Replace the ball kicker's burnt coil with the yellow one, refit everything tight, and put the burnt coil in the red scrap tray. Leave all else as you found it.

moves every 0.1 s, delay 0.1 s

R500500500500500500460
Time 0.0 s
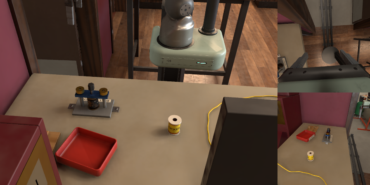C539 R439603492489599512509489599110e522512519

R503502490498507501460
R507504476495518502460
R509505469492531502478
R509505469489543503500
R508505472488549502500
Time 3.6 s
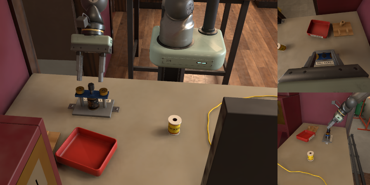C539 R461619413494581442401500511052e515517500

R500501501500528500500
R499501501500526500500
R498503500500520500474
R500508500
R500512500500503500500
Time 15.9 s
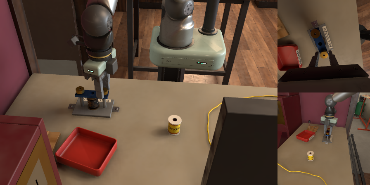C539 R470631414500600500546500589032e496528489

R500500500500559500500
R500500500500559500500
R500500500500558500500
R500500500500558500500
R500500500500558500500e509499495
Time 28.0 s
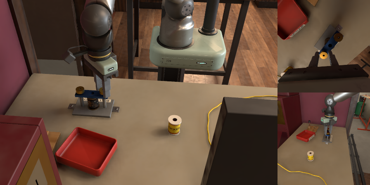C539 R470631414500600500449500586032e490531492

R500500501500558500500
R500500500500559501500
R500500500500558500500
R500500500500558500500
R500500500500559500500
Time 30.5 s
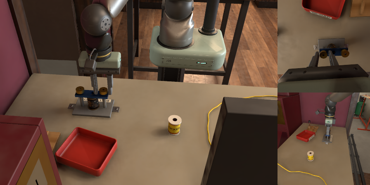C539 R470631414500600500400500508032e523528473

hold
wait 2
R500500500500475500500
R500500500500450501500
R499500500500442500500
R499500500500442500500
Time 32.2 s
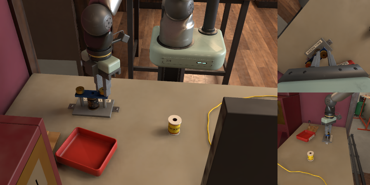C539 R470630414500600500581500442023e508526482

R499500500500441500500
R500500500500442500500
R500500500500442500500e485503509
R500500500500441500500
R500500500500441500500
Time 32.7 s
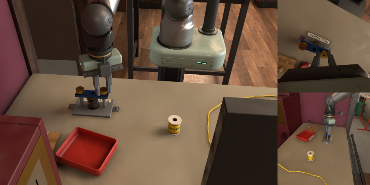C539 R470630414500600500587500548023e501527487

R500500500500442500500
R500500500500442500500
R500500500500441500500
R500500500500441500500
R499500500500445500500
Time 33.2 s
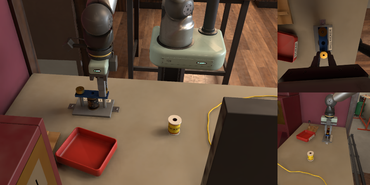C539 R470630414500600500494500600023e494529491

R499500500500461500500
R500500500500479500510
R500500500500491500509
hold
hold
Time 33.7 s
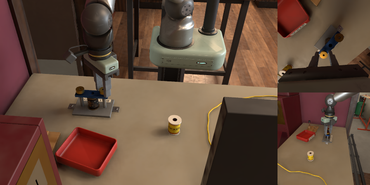C539 R470630414500600500436500577032e489531493

hold
hold
R500500500500523500500
R500500500500547500500
R500500500500554500500
R500500500500554500500
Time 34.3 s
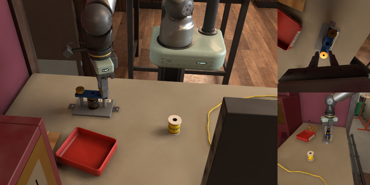C539 R470630414500600500477500597032e492530492

R500500500500555500500
R500500500500555500500e510497494
R500500500500554500500
R500500500500554500500
R500500499500554500500
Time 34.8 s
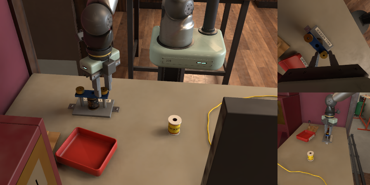C539 R470630414500600500579500561032e500527487

R500500500500554500500
R500500500500555500500
R500499500500555500500
R500500500500554500500
R500500500500554500500
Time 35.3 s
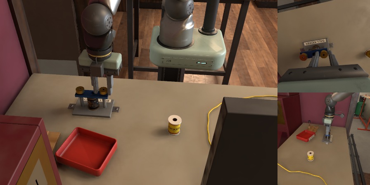C539 R470630414500600500596500471032e506526484

R500500500500554499500
R500500500500554499500
R500500500500555500500
R500500500500555500500
R500500500500554500500
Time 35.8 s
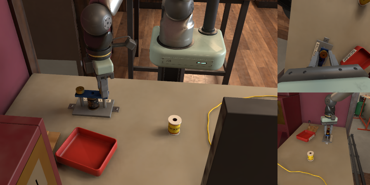C539 R470630414500600500513500401032e513526479

R500501500500554500500e508501495
R500500500500554500500
R500500501500552500500
R501500500500537500500
R500500500500520500468
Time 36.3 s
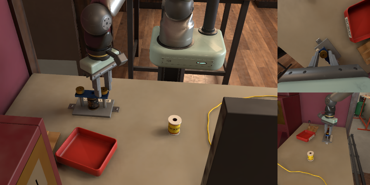C539 R470630414500600500428500430032e518527476

R499500500500509500500
hold
hold
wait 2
R500500499500475500500
R500500499500450500500
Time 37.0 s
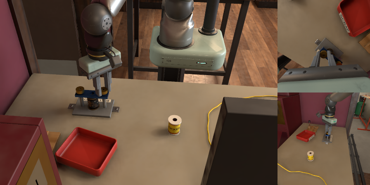C539 R470630414500600500423500436023e518527476

R500500500500442500500
R500500500500441500500
R500500500500441500500
R500500500500441500500
R500500500500442500500
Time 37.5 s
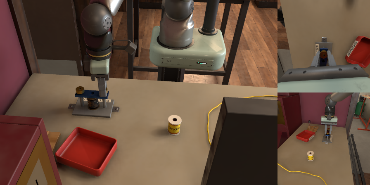C539 R470630414500600500516500401023e513526480

R500500500500442500500
R500500500500442500500e486500508
R500500500500441500500
R500500500500442500500
R500500500500442500500
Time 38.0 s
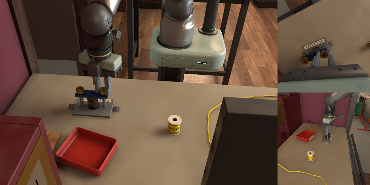C539 R470630414500600500596500472023e506526484

R500500500500441500500
R499500500500441500500
R499499500500442500500
R499499500500442500500
R499498500500442500500
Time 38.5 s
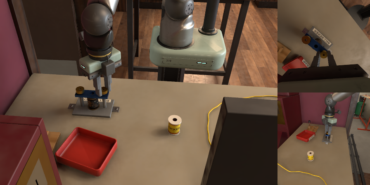C539 R470630414500600500558500581023e498528488

R499497500500445500500e484505509
R500498500500461500500
R500500500500478500500
R500500500500491500500
hold
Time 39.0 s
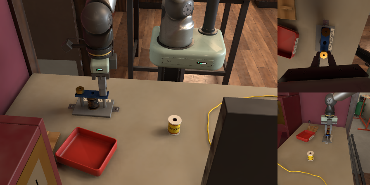C539 R470629414500600500490500599023e493529491

R500500500500500500500
hold
R500497500500502500500
R500486503500510500500
R501476508500521500500
R503481517500537500500
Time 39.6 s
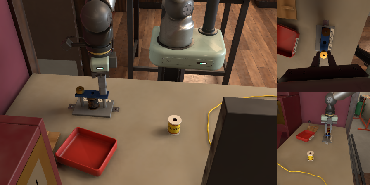C539 R470627415500600500495500600023e494528492

R504495525500549500500
R505508527500554500500
R505517525500555500500
R503522522500556500500
R503525520500556500500
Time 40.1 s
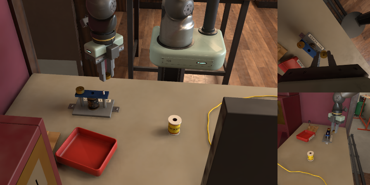C539 R472626427500600500575500566023e506521497

R503528516500556500500
R502530513500553499500
R501531509500540499500
R500529504500525500500
R500518501501512501500
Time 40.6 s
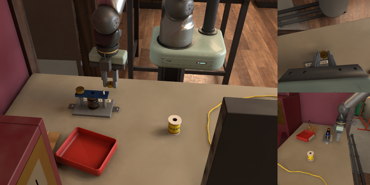C539 R473642435500600500597500475023e507522493

R500506500500503500512
R501501501
R500501500500500500500
hold
hold
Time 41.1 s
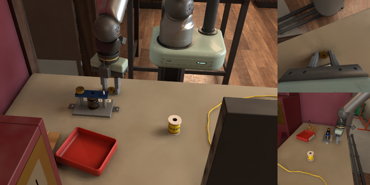C539 R473647435500600500594500465035e506524490

hold
R500484500500504500500
R499468499500511500500
R496459497500528500500
R492457492500545500500
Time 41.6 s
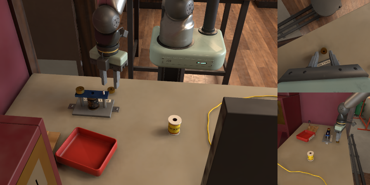C539 R473638435500600500588500452035e509521493

R486460486500552500500e508497503
R479466481500553500500
R472478475500553499500
R470490471500553500500
R469506471500552500500
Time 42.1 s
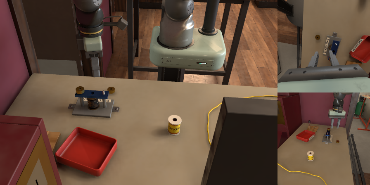C539 R460620423500600500498500400035e511523488

R473518475500546500500
R482526484500529500500
R493526494500512501500
R498517499
R500507500
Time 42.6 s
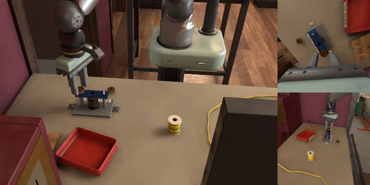C539 R452631416500600501453500412035e505531476

R500502500
hold
hold
R500500500500500500465
hold
hold
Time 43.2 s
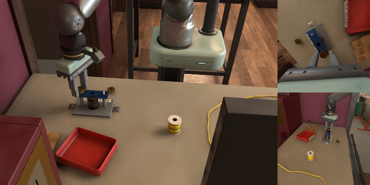C539 R452631416500600501453500412023e505531476

hold
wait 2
R500500500499477500500
R500500500499455500500
R500500500500447500500
R500500500500447499500
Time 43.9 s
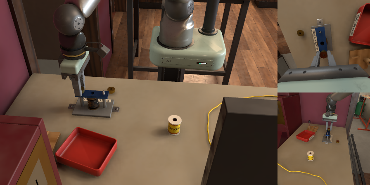C539 R452631416499600500505500400023e503531479

R500500500500447499500e486500510
R500500500500447500500
R500500500500446500500
R500500500500446500500
R500500500500447500500
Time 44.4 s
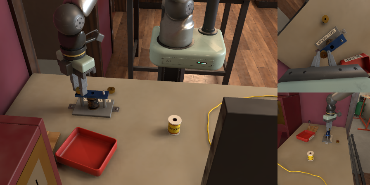C539 R452631416500600500583500444023e497531483

R500500500500447500500
R500500500500447500500
R500500500500447500500
R500500500500447500500e485505510
R499500500500447500500
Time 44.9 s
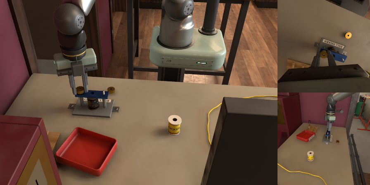C539 R452631416500600500591500541023e491532487

R499500500500447500500
R499500500500446500500
R499500500500446500500
R499500500500447500500
R499500500500447500500
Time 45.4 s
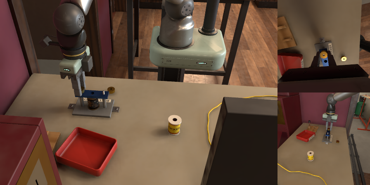C539 R452631416500600500501500600023e482536493

R499500500500450500500
R499500500500464500500
R499500500500480500510
R499500500500491500509
hold
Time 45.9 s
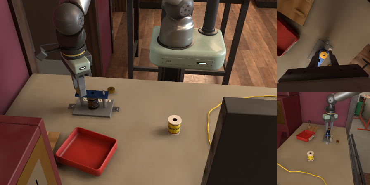C539 R452631416500600500447500585033e479538495

hold
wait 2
R501500500500525500500e504497497
R500500500500550500500
R500500500500558500500
R500500500500559500500
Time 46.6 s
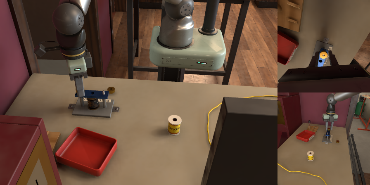C539 R452631416500600500481500598032e480537494

R500500500500559500500
R500499500501558500500
R500500500501558500500
R500500500500559500500
R501500500500559500500e511497493
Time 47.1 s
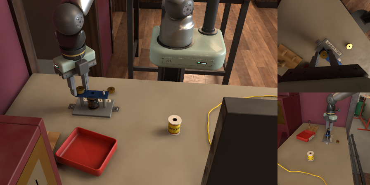C539 R452631416500600500580500560032e489533488

R500500500500558500500
R500500500500558500500
R500500500500558500500
R500500500500559500500
R500500500500559500500
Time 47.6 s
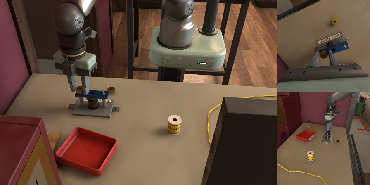C539 R452631416500600500589500454032e496531484

R500500500500558500500
R500500500500558500500
R500500500500558500500
R500500500500558500500e509501492
R500500500500559500500
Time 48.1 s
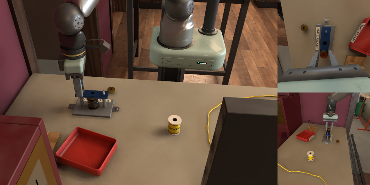C539 R452631416500600500486500401032e504531478

R500500500500559500500
R501500499500558500500
R500500500500558500500
R500500501500559500500
R500501500500555500500
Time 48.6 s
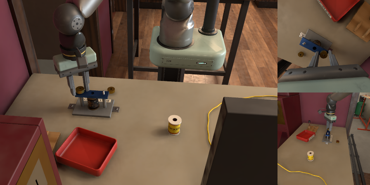C539 R452631416500600500404500471032e511532472

R500501500500539500500
R500500500500521500468
R500499500500509500500
hold
hold
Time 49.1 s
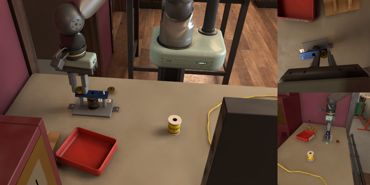C539 R452631416500600500402500522023e513533470

hold
hold
R499500499500475500500e491498506
R499500499500450500500
R499500499500441500500
R500500499500441500500
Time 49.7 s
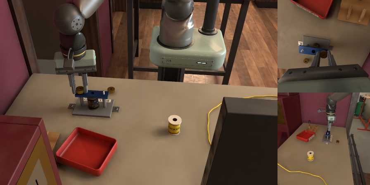C539 R452631416500600500407500464023e509532473

R500500499500441500500
R500500500500440500500
R500500500500440500500
R500500500500441499500
R500500500500442500500
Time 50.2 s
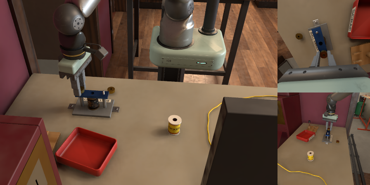C539 R452631416500600500493500400023e503531478

R500500500500442500500
R500500500500442500500e485501511
R500500501500441500500
R500500501501441500500
R500500501501442500500
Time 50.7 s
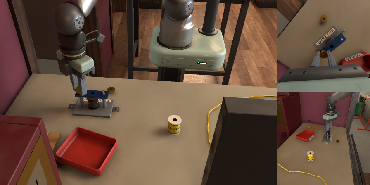C539 R452631416500600500581500441023e497531483

R500500501500442500500
R500500501500441500500
R500500501500441500500
R499500501500442500500
R499500501500442500500e485505510
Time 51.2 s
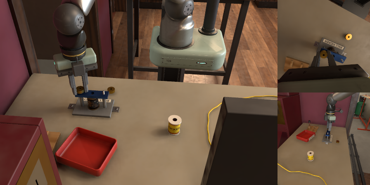C539 R452631416500600500588500548023e491532487

R499500501500441500500
R499500501500441500500
R499500501500442500500
R499499500500442500500
R499499500500445500500e484509510
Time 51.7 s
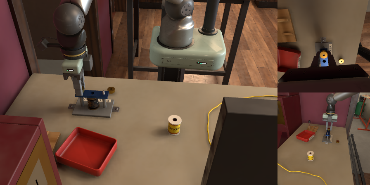C539 R452631416500600500495500600023e483535493

R499499500500461500500
R499499500500479500510
R499499500500491500509
R499500500
R500501500500500500500
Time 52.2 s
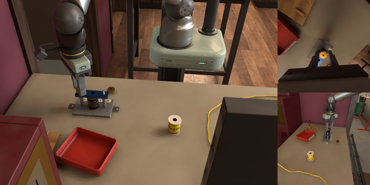C539 R452631416500600500446500584032e478538496

hold
hold
hold
R500500500500525500500
R500500500500550500500
R501500499500558500500
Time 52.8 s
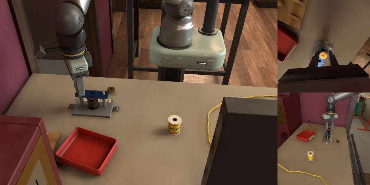C539 R452631416500600500470500596032e479538495

R500500500500558500500
R500500500500558500500
R500500500500559500500
R500500500500559500500
R500500500500558500500e511496492
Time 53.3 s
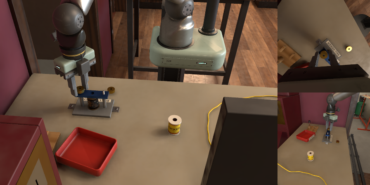C539 R452631416500600500573500568032e488533490

R500500500501558500500
R500500500501558500500
R501499499500558500500
R500500500500558500500
R500500501500559500500
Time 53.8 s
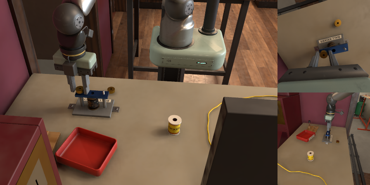C539 R452631416500600500593500464032e495531485

R500500500500559500500
R500500500500558500500
R500500500500558500500e509500493
R500500500500558500500
R500500500500559500500
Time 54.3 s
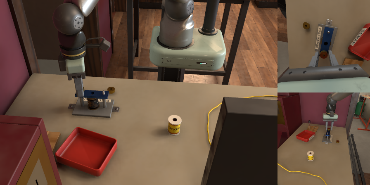C539 R452631416500600500508500400032e501531480

R500500499500559500500
R500500500500558500500
R500500500500558500500
R500500500501558500500
R500500501501558500500
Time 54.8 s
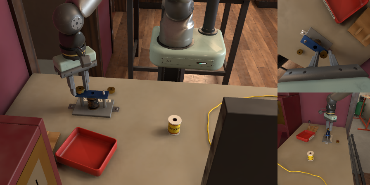C539 R452631416500600500413500450032e508531474

R500501500500555500500e509502493
R500500500500540500500
R500500500500522500468
R500500500500509501500
hold
